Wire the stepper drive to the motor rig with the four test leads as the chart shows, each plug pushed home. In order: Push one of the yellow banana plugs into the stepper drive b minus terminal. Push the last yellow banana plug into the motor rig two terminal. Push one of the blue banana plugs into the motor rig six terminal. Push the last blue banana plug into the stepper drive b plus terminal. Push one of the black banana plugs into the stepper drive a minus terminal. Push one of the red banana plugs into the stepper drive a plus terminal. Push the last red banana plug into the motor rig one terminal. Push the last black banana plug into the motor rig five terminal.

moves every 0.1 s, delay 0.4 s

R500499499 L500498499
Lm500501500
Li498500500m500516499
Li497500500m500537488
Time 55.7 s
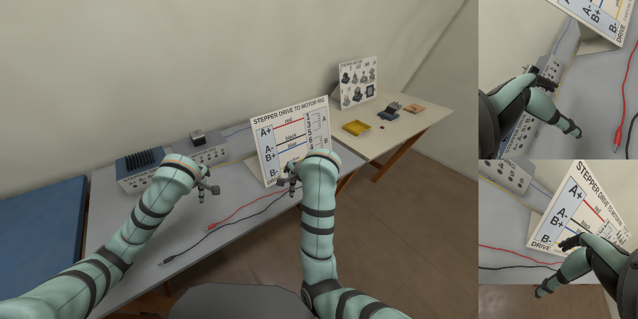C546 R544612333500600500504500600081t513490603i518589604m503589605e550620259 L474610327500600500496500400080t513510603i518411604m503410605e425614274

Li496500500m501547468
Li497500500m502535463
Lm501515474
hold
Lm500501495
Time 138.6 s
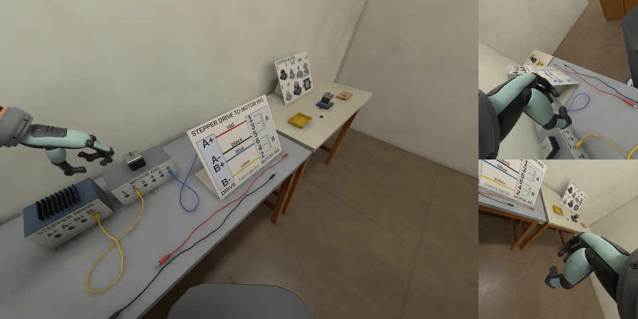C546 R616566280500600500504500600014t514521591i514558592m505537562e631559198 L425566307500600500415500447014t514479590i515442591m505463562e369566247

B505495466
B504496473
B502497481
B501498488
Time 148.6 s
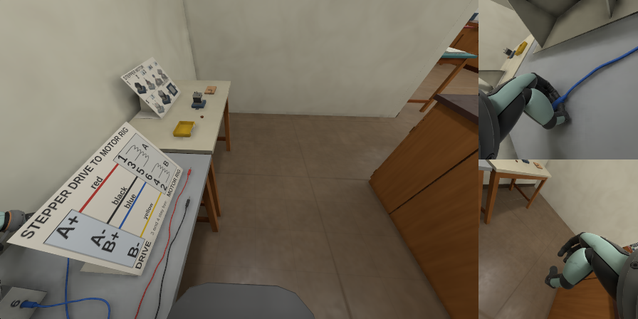C546 R616565280500600500504500600014t514521591i514558592m505537562e632559195 L341650312500600500440500420002t515472589i516452590m505463560e382593253

L500488499
L500477500
L500467500m500500498
L502461498
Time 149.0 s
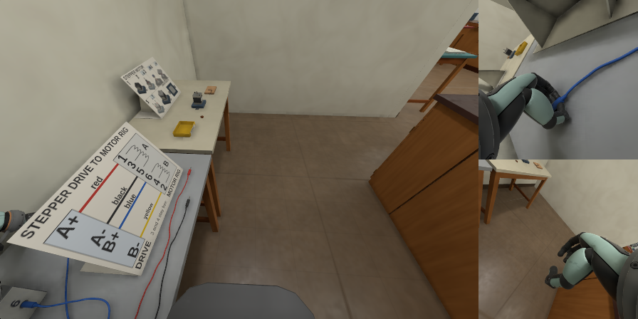C546 R616565280500600500504500600014t514521591i514558592m505537562e632559195 L341649312500600500440500420001t515472590i516453591m505463557e382593253

L508456492
L515453485m500499499
L520457477501499499500e496500460
L523463470501497499500e498500455
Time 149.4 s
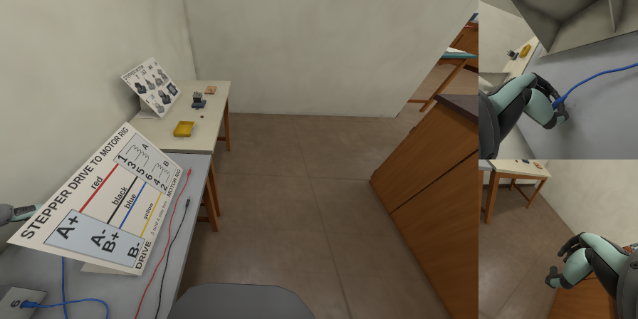C546 R616565280500600500504500600014t514521591i514558592m505537562e632559195 L341639312499600500440499420001t515472590i516453591m505463554e380592249

L524471462500493498500e503501448
L525477456500490498500e508502445
L525480454500489498500e513501444
L525482454500489498500e516499446
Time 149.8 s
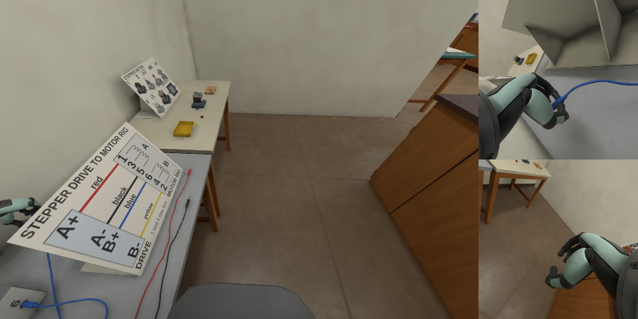C546 R616565280500600500504500600014t514521591i514558592m505537562e632559195 L348620304499600501441500419002t515472590i516453591m505462553e378591235

L526486454500489498500e522500448
L527491454501488498500e529503450
L528498454502488498500e538507452
L530505454502489498500e548512456
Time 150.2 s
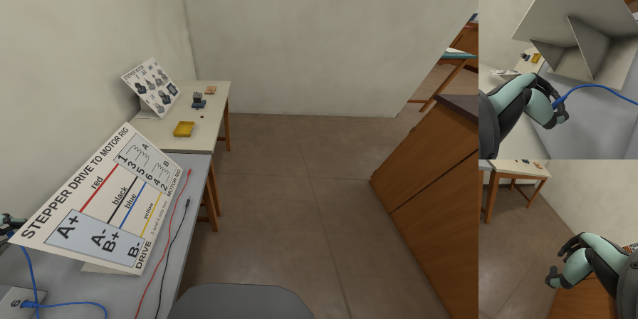C546 R616565280500600500504500600014t514521591i514558592m505537562e632559196 L359610286499600501454500411002t515472590i516453591m505462553e381592212

L530509454503489498500e557513461
L529510455503489498500e563512466
L528511454503489498500e568509472
L524511453503490498500e570504478
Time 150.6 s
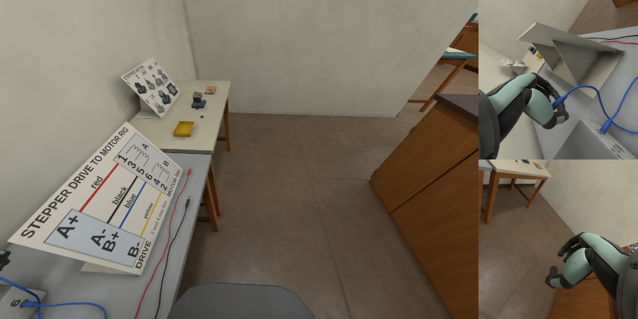C546 R616565280500600500504500600014t514521591i514558592m505537562e632559196 L371607265499600504471503404002t515472590i516453591m505462553e394594190

L514510450504493498500e562498484
L504509448505496498500e548491487
L495508446505498499500e533479482
L490507446505500499500e520468477
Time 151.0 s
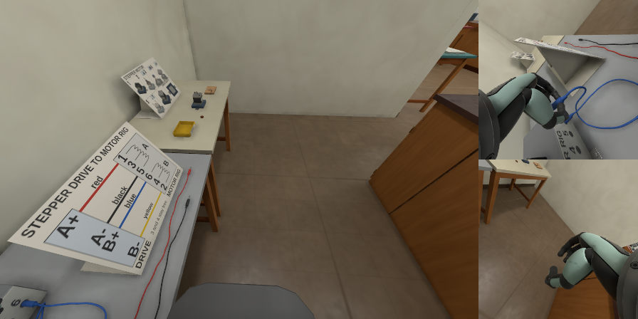C546 R616565280500600500504500600014t514521591i514558592m505537562e631559196 L384612245500600509487509401002t515472590i516453591m505462553e422600175

L488507446506500499500e511464477
L487506446506500499500e504471483
L487506446505500500500e498491495
L487508447504500500500e493506503
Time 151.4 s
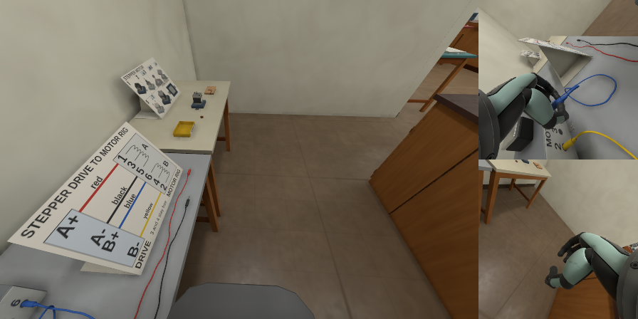C546 R616565280500600500504500600014t514521591i514558592m505537562e631559196 L385616222500598518493518402002t515472590i516453591m505462553e444596168

L486515451503499499500e486513507
L485521456502499499500e480509505
L486524464e479504503
L488524474
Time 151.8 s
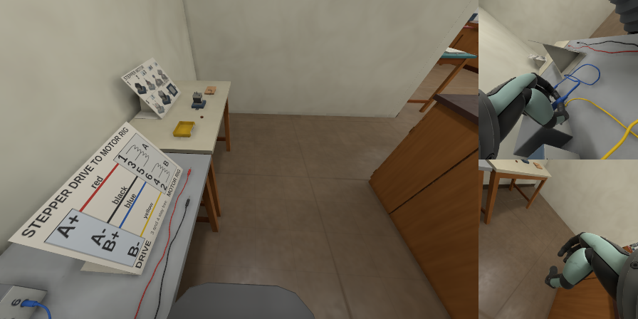C546 R616565280500600500504500600014t514521591i514558592m505537562e631559196 L380619199501596527493527404002t515472590i516453591m505462553e446585162

L492523486
L496521496
L497519500
L497517501
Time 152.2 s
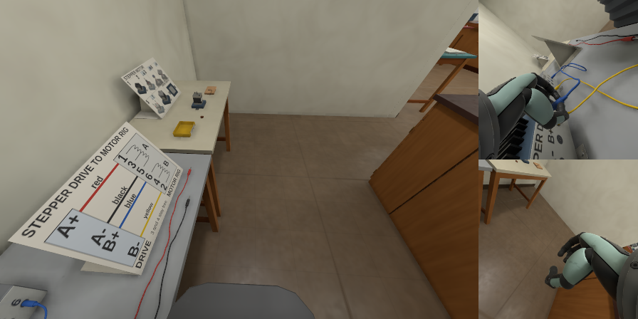C546 R616565280500600500504500600014t514521591i514558592m505537562e632559196 L374628180502595531494531405002t515472590i516453591m505462553e439588163

L498510502
hold
hold
hold
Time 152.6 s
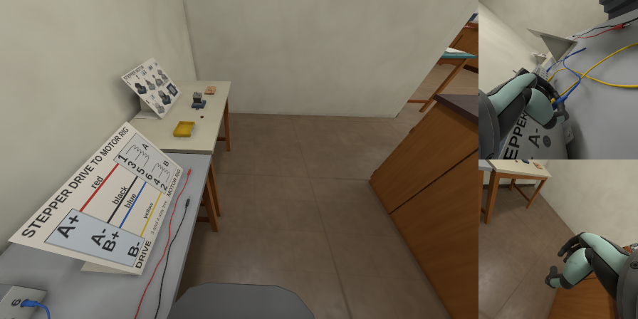C546 R616565280500600500504500600014t514521591i514558592m505537562e631558196 L372637177502595531494531405002t515472590i516453591m505462553e434591166

hold
hold
L499500502
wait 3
L499500500
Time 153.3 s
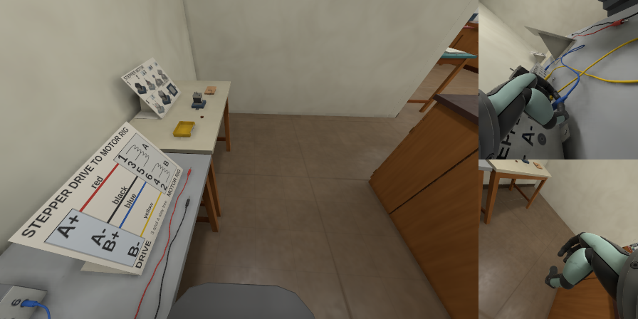C546 R616565280500600500504500600014t514521591i514558592m505537562e631559196 L372639178502595530494530405002t515472590i516453591m505462553e433593167

L498501500500499499500
L497501501500498499500
L496501501
L496500501
L496499501
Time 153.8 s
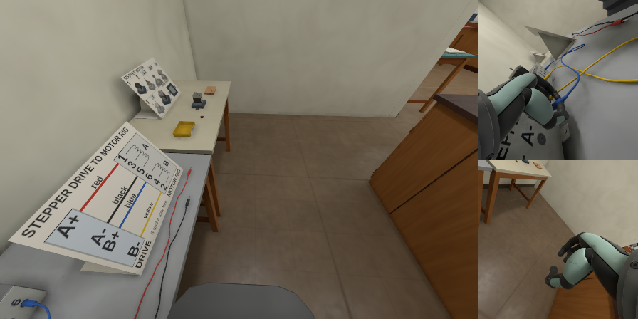C546 R616565280500600500504500600014t514521591i514558592m505537562e631559196 L372640178502595530494530405002t515472590i516453591m505462553e433593167

L496499502
L497499502
L497499501
hold
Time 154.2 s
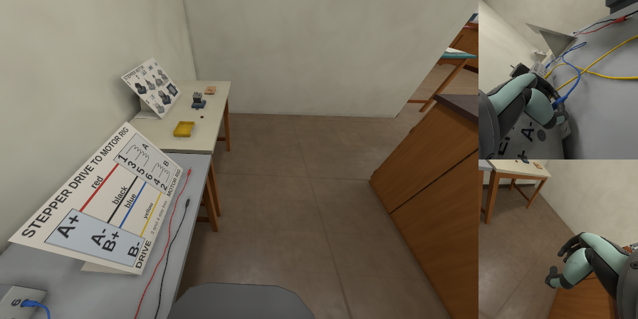C546 R616565280500600500504500600014t514521591i514558592m505537562e631559196 L370640178502595530496530405002t515472590i516453591m505462553e431593167

hold
L499499501
hold
hold
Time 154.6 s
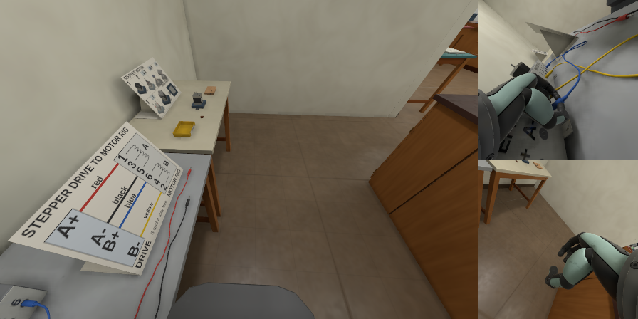C546 R616565280500600500504500600014t514521591i514558592m505537562e631559196 L369640178502595530496530405002t515472590i516453591m505462553e430593167

L499498501500499502500t502490495i502510495
L498498501500499504500t503483490i504516490
L497498501500498506500t503479487i504519486
L497497500500498508500t503478487i505520485
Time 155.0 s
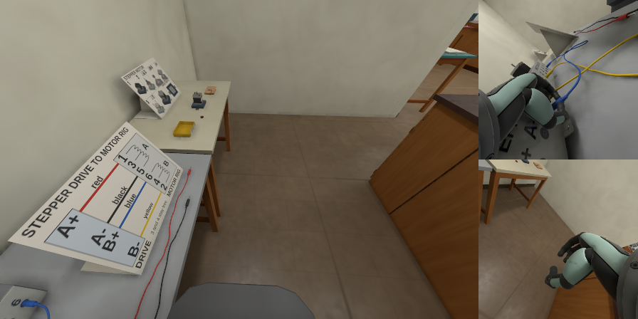C546 R616565280500600500504500600014t514521591i514558592m505537562e631559196 L369640178502595530496530405002t515472590i516453591m505462553e430593168

L495497501500498510500
L493498501500497510500e506512508
L492499501500497510500i505521484
L491499501501497510500
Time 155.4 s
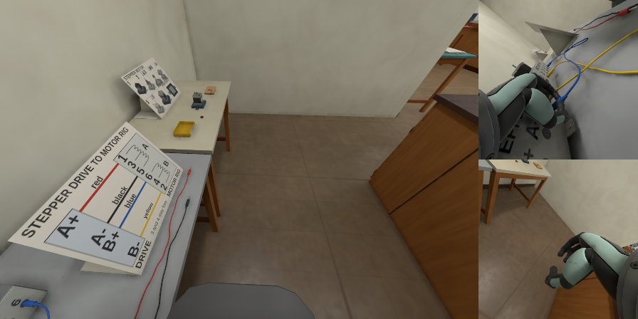C546 R616565280500600500504500600014t514521591i514558592m505537562e631559196 L368640178496595530496530405001t515471589i516453591m505462553e432594168

L490498501501497509500
L488499501500498507500
L488499501
L488499502
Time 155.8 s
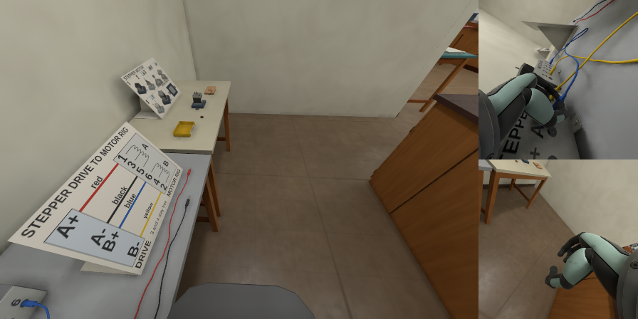C546 R616565280500600500504500600014t514521591i514558592m505537562e631559196 L366639178483594530495529405000t515470590i515453592m505462553e435599171

L488499502
L488500501
hold
hold
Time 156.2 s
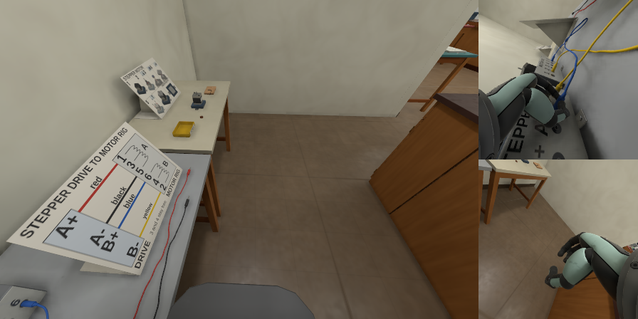C546 R616566280500600500504500600014t514521591i514558592m505537562e630558196 L362639178471591530494529405000t518470590i516452592m505462553e434601173

hold
L495499501
L500499501
L502500501
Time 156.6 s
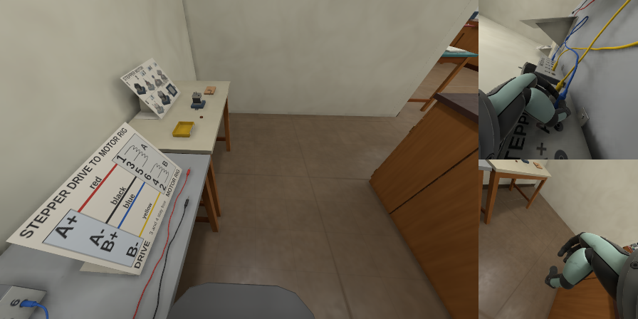C546 R615566280500600500504500600014t514521591i514558592m505537562e630558196 L361639178471591529494529404000t519470589i516452592m505462553e432601173

L503500501t500484491i504517488
Lt500494498i501507497
L501499501500500500500t501501500i501500500
Lt501501500i500499500
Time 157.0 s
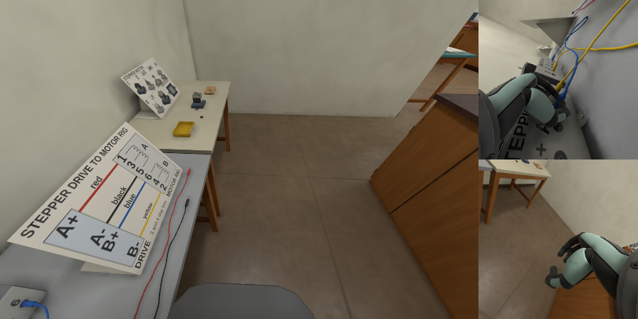C546 R616565280500600500504500600014t514521591i514558592m505537562e631558196 L363639178471591530494529405000t518470589i515452593m505462553e435601173

Lt501502499i500499499
Lt501502499i500498499
Lt500505500i499494499m500500501
L500499501t498505501m500501505
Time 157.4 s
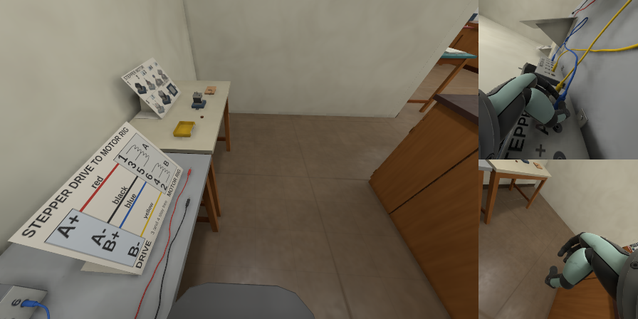C546 R616565280500600500504500600014t514521591i514558592m505537562e631559196 L364639178471591530494529405002t518471590i515451593m505462553e437601173

Lt497503501i499497499m500500505
Lt497500501m500500505
Lm500500505
L500495500500501496500i500501500
L502490500500502492500
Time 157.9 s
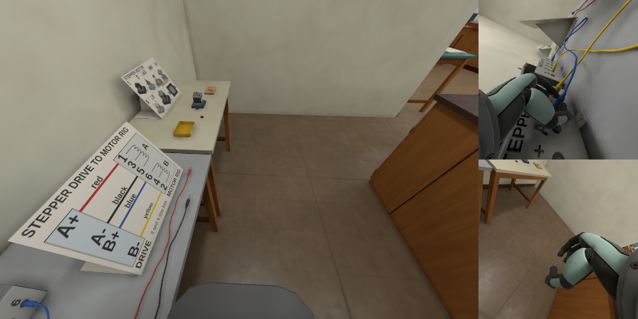C546 R616565280500600500504500600014t514521591i514558592m505537562e631559196 L364639178471591530494529405009t518476590i514445592m505463555e437601173

L503487499499503489500
L503485498499504487500
L503484498500505486500
L503485501500504487500
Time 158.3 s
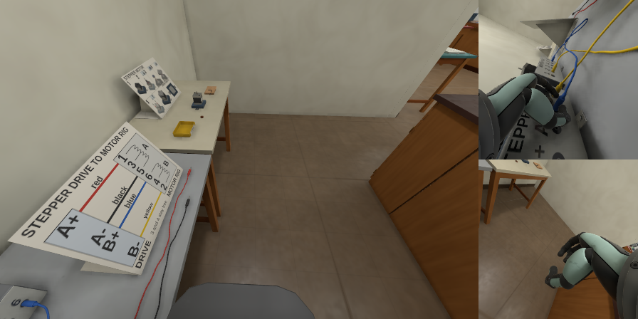C546 R616565280500600500504500600014t514521591i514558592m505537562e631558196 L364638178473592530495530405009t515476591i514445592m505463561e437600172

L503486511498503491500
L503487523497502495500
L503486536497502499500e509506502
L504485545496502500500e510510505
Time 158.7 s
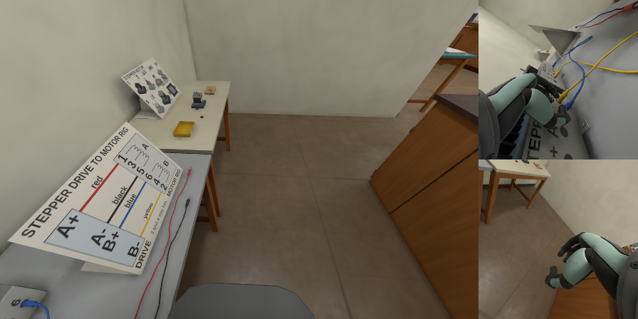C546 R616565280500600500504500600014t514521591i514558592m505537562e631558196 L366633177492595530495530405009t515476591i515445592m505463562e432592166

L504485550496502500500
L504484552496502501500
L504485552496502501500
L504485552496501500500e492507506
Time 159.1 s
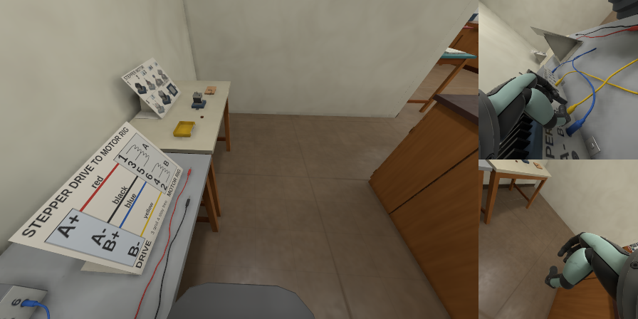C546 R616565280500600500504500600014t514521591i514558592m505537562e632558197 L368627186501597526493526404009t515476591i515445592m505463562e433589165

L504484552496501501500e487507507
L504484552496502501500e482504506
L504484552496502501500e476502507
L504484552496502501500e471501509
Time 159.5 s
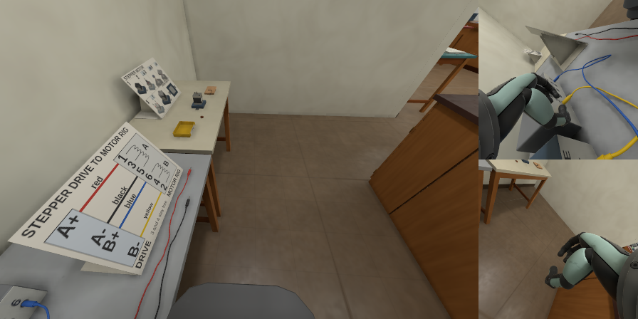C546 R616565280500600500504500600014t514521591i514558592m505537562e631559196 L370621207501598518490518402009t515476591i515445592m505463562e434592166

L504484552496502500500e465499511
L503484552496502500500e460496514
L503485550496501501500e459494517
L503486546497501501500e461493520
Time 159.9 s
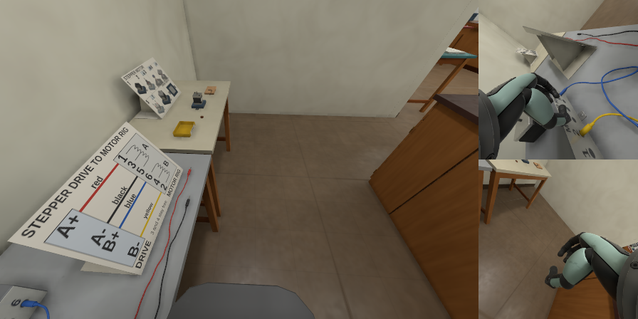C546 R616565280500600500504500600014t514521591i514558592m505537562e631559196 L372614229501599510488511401009t515476591i515445592m505463562e426594169

L503489536498501501500e469494518
L502491525499501501500
L501495513
hold
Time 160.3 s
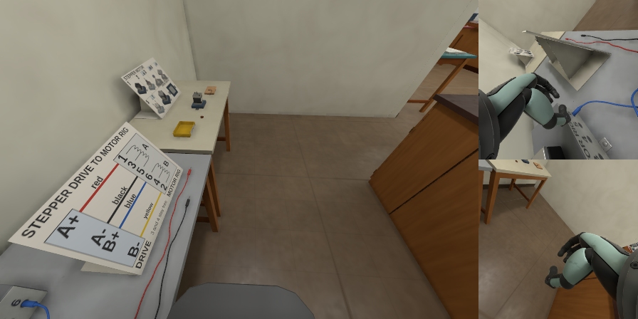C546 R616565280500600500504500600014t514521591i514558592m505537562e631559196 L375608251501600503485503401009t515476591i515445592m505463562e409591175

L499498501
hold
B500500501
B498497510
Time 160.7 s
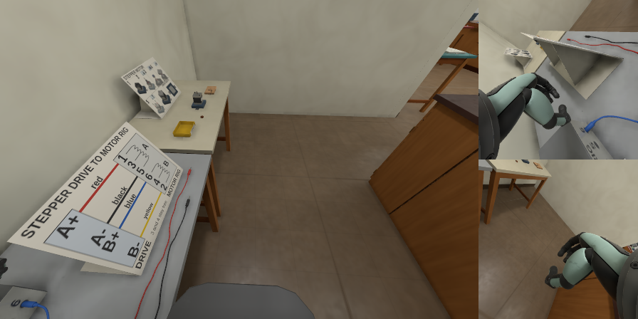C546 R616565280500600500504500600014t514521591i514558592m505537562e632559196 L376605262500600500484500401009t515476591i515445592m505463562e399589180

B494491525
B490484541
B487479554
B485477561
